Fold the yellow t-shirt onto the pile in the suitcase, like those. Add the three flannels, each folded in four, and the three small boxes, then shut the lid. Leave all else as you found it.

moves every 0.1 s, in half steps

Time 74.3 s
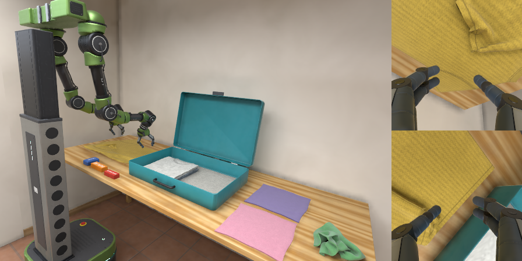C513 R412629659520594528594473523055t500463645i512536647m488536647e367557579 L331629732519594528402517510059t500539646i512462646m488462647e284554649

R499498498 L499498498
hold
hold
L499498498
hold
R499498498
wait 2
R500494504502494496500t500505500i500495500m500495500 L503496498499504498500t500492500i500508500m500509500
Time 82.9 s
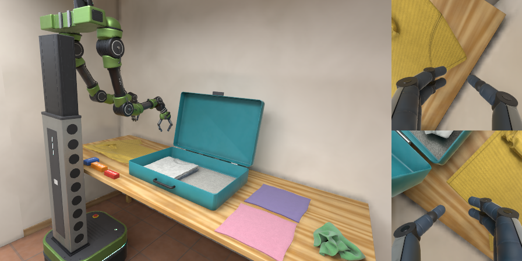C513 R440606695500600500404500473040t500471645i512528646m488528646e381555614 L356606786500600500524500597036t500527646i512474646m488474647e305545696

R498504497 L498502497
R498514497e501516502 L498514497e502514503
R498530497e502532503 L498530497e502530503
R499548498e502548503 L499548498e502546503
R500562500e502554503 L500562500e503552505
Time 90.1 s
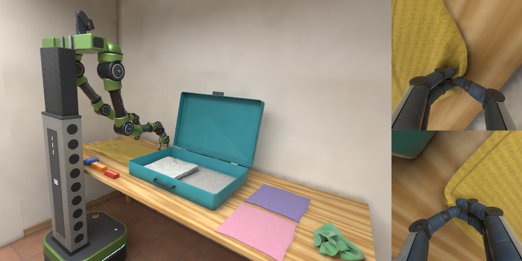C513 R439655694497600499404497472000t500496640i512507644m488506644e382587614 L360655785500600497525503597000t500504640i512492644m488494644e310572702

R491486489 L484472477505500497500i500519490
R491484489502496496500 L483468475t500481488
R492484491502496496500 L483468475503500498500
R494486490504496495500 L484470477504500500500
R494486490 L484470477504500500500
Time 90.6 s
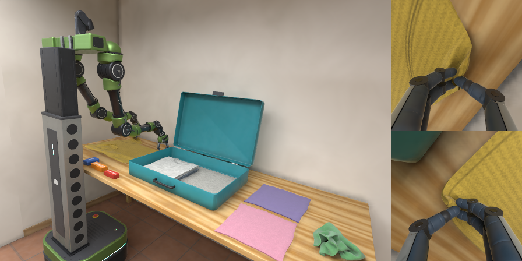C513 R438653692500600501405500470000t500497640i512507644m488505644e379588611 L357649781501600500525499597000t500504640i512492644m488494644e305578694

R494486490502496496500 L485470479505500497500
R494488490502496496500 L486474480
R495490491 L488480484503500498500
L493486488
hold
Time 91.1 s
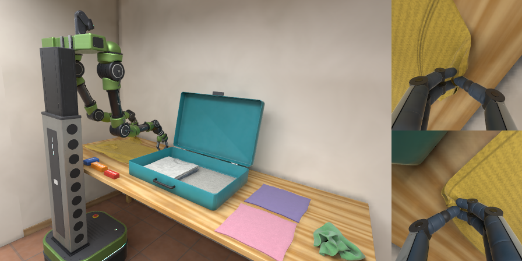C513 R437651691502600503405503468000t500497640i512507644m488505644e378589608 L355645778502600503525497597000t500504640i512492644m488494644e301582688

R499498498
hold
hold
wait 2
R497496495502500499500 L492488491
R496492493502498499500 L487478482502500499500
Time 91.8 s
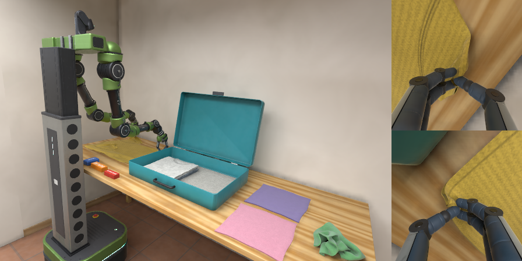C513 R437651690502600503405503468000t500497640i512507644m488505644e378589607 L355644778502600503525497597000t500504640i512492644m488494644e301582688

R494490490503496498500 L481468472505500497500
R492486486503496498500 L476462463507500496500
R491486484505496497500 L473454458507500496500
R491484484504494495500 L470452457507500496500
R490484483504494495500 L469450455507500496500
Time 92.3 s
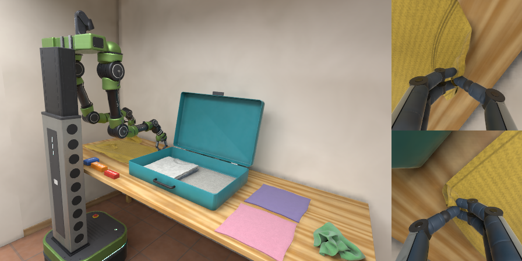C513 R435648688503600505406505466000t500497640i512507644m488505644e375590603 L351637772504600507525492597000t500504640i512492644m488494644e295586679

R490484483504494495500 L469450455506500494500
R490484483505494497500 L468450454506500494500
R489486481505494497500 L468450454507500496500
R489484481505494497500 L467452452505500497500
R488484479504492495500 L469454451505502497500
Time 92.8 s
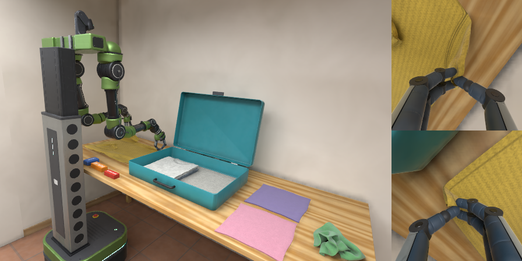C513 R434646685506599508408509462000t500497640i512507644m488505644e372590598 L345627763508599511524487596000t500504640i512492644m488494644e288589669

R488486479504492495500 L468456449505502497500
R487486478504492495500 L465460448505504497500
R487488478504492495500 L464460447
R487486478504490495500 L464460447505504497500
R487488478504490495500 L465464448
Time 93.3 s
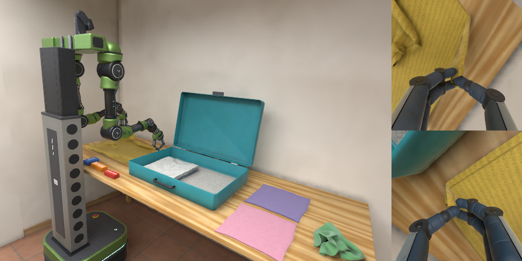C513 R431643681509599512411513457000t500497640i512507644m488505644e369590592 L338619753510598515526483595000t500504640i512492644m488494644e281590659

R486490476505490497500 L465470448505502497500
R487494478505492497500 L465482448503502498500
R487498478502492496500 L464496447
R488502479502494496500 L464510447
R486506480501494497500 L464522447
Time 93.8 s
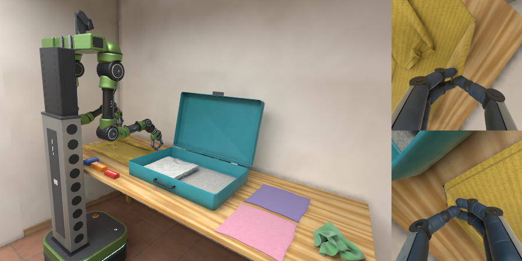C513 R429642677510598515414516452000t500497640i512507644m488505644e366590585 L332616743512598517527481594000t500504640i512492644m488494644e274590649

R486508480501494497500 L465530448
R486508480501492497500 L465534448
R485510479503492498500 L465538448
R487510478503492498500 L466538446
R488510479503494498500 L466538446
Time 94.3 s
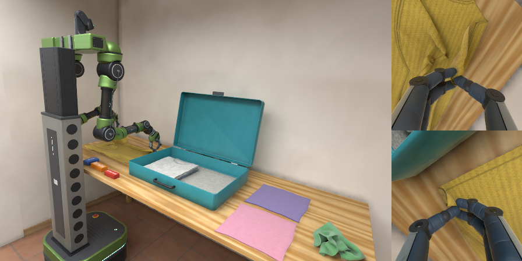C513 R426644674511598516416518448000t500497640i512507644m488505644e363589580 L325623734512598517527481594000t500504640i512492644m488494644e266588637

R488510479501494497500 L467538447
R487510482501494497500 L466542450
R487512482499494498500 L466544450
R487512482499494498500 L467544452
R489512481 L467544452
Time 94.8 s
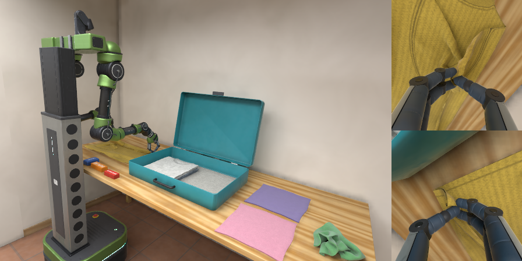C513 R424646670512598517419519445000t500497640i512506644m488505644e360588576 L318631724512598517527481594000t500504640i512492644m488494644e259584626

R489514481500494500500 L467544452
R490514483500494500500 L467546452
R488514484500494500500 L470546453
R489512485499494498500 L472542456
R489510485 L475538461
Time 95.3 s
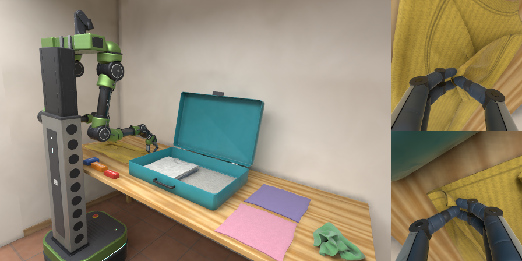C513 R422649667511598517421519442000t500497640i512506644m488505644e358587573 L312640715512598517527481594000t500504640i512492644m488494644e253579618

R493508488 L478532466
R495506491500498500500 L484522477
hold
hold
hold
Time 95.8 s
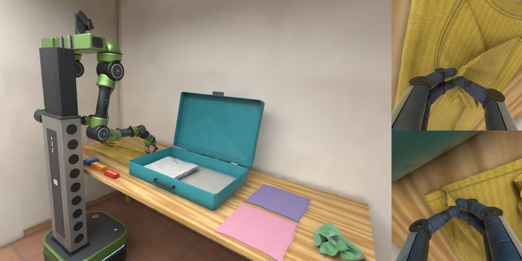C513 R421650665511598517422519441000t500497640i512506644m488505644e357587572 L309644711512598517527481594000t500504640i512492644m488494644e251576614

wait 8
R498500497 L496502493498500501500
R496500493 L491504489497500502500
R493502488 L485506479493498504500
R491502484 L482506473490498506500
R488502484 L479508468488496507500
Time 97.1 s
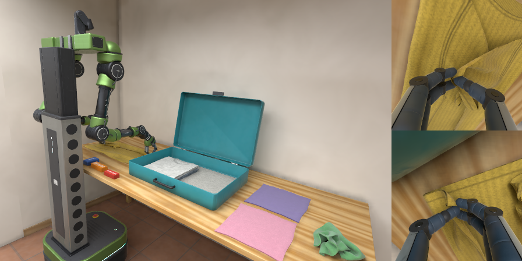C513 R420650664511598517422519441000t500497640i512506644m488505644e357587571 L308645708510599514526484595000t500504640i512492644m488494644e251576613

R488502484 L478508466487496510500
R488504484 L477508465487496510500
R489504481 L478508466487498510500
R490504483 L480508470488498507500
R492502486 L483506475490498506500
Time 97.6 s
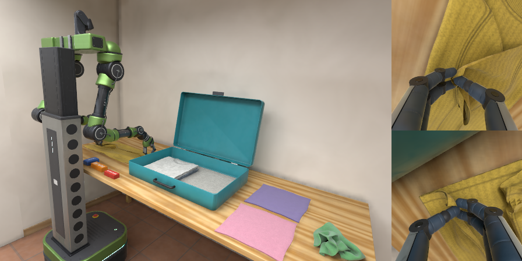C513 R418651661511598517422519441000t500497640i512506644m488505644e355585567 L303647701504600506525494597000t500504640i512492644m488494644e248574612

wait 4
L500500500
hold
hold
R500502500
hold
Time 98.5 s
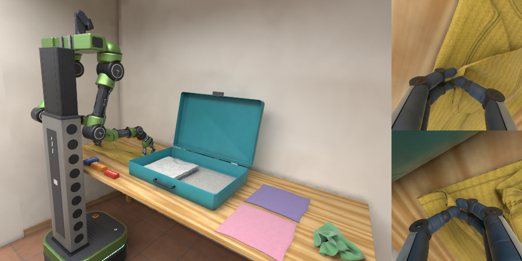C513 R417651660511598517422519441000t500497640i512506644m488505644e354585567 L302647700502600503525497597000t500504640i512492644m488494644e248574612

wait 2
L500500500
Rt500517490i500483491m500484492 Lt500482489i500518491m500517491
R497500499498500501500t500515492i500486493m500487494 L499502498t500484492i500516493m500515493
R497500499497500502500t500513493i500487494m500488494 L499502498498500501500t500486492i500515493m500514493
R496498498493500504500t500508496i500491496m500492496 L498502497497500502500t500491496i500511496m500509496
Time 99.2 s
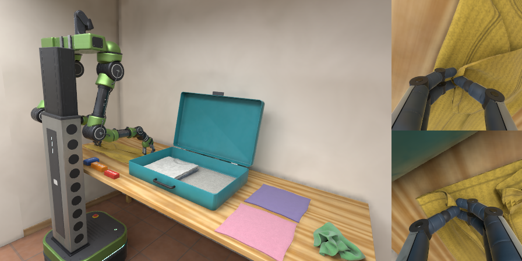C513 R417652660511598516422518440000t500497640i512507644m488506644e355585567 L302648699502600503525497597000t500504641i512492645m488494644e248574612

R496498498490502506500t500496502i500501500m500502500 L499502494t500503502i500501500m500499500
R495498496489502509500t500488505i500507502m500509503 L498502492495500503500t500512505i500494502m500492502
R495500496489502509500t500486505i500509502m500510503 L498502492t500514505i500492502m500490502
R495500496487502510500t500487503i500510502m500510502 L498502492495500503500t500515503i500489501m500488501
R494500497486502508500t500494501i500506501m500505501 L498502492495500503500t500506501i500495500m500494501
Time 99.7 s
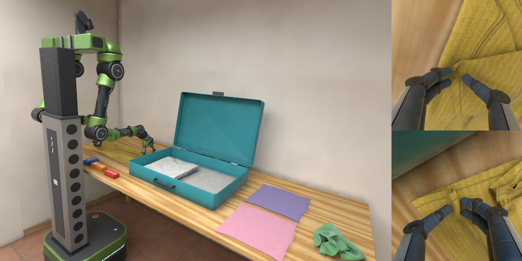C513 R416652659505600508420509441017t500482645i512516647m488516647e356586569 L301648698500600500525500597020t500519646i512483647m488483646e248574613

R494500497486502508500t500495500i500506500m500506500 L498504492495500503500t500505500i500494500m500494500
R494500497486502508500 L498504492495500503500t500503500
R495500496487502510500t500495500i500505500m500506500 L499504491t500505500i500495500m500495500
R494500494487502510500m500504500 L499502491495500503500t500503500
R494500494487502510500t500495500i500505500m500505500 L497502490t500505500i500495500m500494500
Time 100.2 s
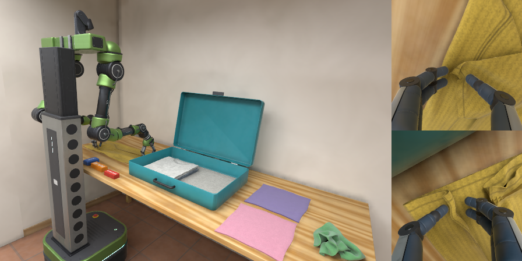C513 R415652658500600499419499441030t500476646i512523647m488523647e358587573 L301649696498600496525504597031t500525646i512477647m488477647e248574614

R493498492488502507500 L496502489496500505500t500503500m500496500
R491498489486502508500t500495500i500505500m500505500 L492502486496498505500t500505500i500494500m500495500
R486498485484502509500 L489502481494496506500i500497500
R482498478484502512500t500496500i500504500m500504500 L483502475492494507500t500504500i500496500m500496500
R479498473484504512500t500497500i500504500m500503500 L480500470491492508500t500503500i500497500m500497500
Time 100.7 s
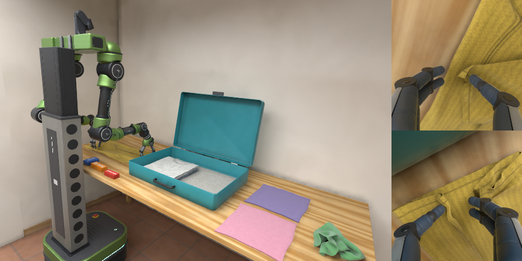C513 R412652655493599490419489443042t500470646i512529647m488529647e360588575 L299649693495600493522508597044t500531646i512470647m488470647e246574614

R478494471482504513500t500497500m500503500 L479496468489488509500t500504500i500496500m500496500
R478488471481506511500i500503500 L482490469489486509500
R481478476487512505500t500498500m500502500 L485478474492482507500
R484466481495520499500 L489468481498480504500
R488454488501528495500 L496456489503476501500
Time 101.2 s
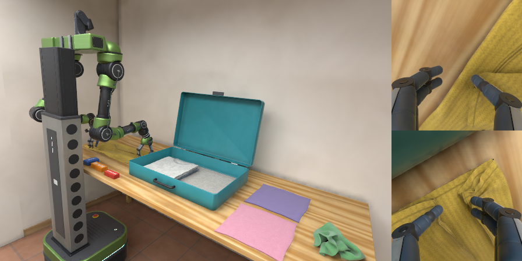C513 R408648650488598482415481451048t500467645i512532647m488532647e360588575 L296646688492599487511514598050t500534646i512467647m488467647e243573615

R491446496505532493500 L499448494505474501500
R491440501506532490500 L503442498507472500500
R493438504507532489500 L504440500507470500500
R495438503507532489500 L505440501509470499500
R495442503507532489500t500499500i500501500m500501500 L505442501509472499500
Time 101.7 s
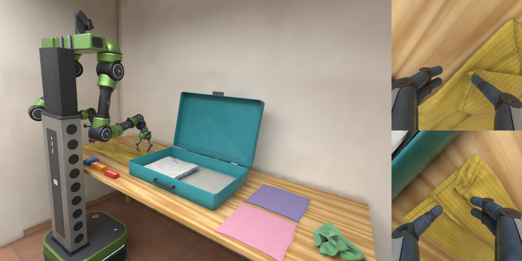C513 R407636650492599489405489470049t500467645i512532647m488532647e361588572 L296635687494599491492509599050t500534646i512467647m488467647e237572618

R495448503506528490500 L505448501506476499500
R495456503504524491500 L504456500504480500500
R497468502 L503470501
hold
hold
